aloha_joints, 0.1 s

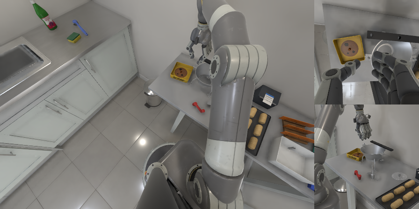R joints -47 47 -3 53 -36 102 92, 562 465 1050, 4 -14 -99, 20 -97 14, 34, tips 0 -30 176, 30 28 178, 0 27 178, -30 27 178. Torso joints 729. Camera -19 202 1576, 29 32 -90, 74 -67 0
[-0.824, 0.817, -0.060, 0.923, -0.632, 1.776, 1.604, 0.22, 0.000, -0.030, 0.176, 0.030, 0.028, 0.178, 0.000, 0.027, 0.178, -0.030, 0.027, 0.178, 0.729]

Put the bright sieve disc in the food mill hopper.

[-0.767, 0.723, -0.073, 1.060, -0.605, 1.720, 1.595, 0.22, 0.000, -0.031, 0.176, 0.030, 0.028, 0.178, 0.000, 0.027, 0.178, -0.030, 0.027, 0.178, 0.729]
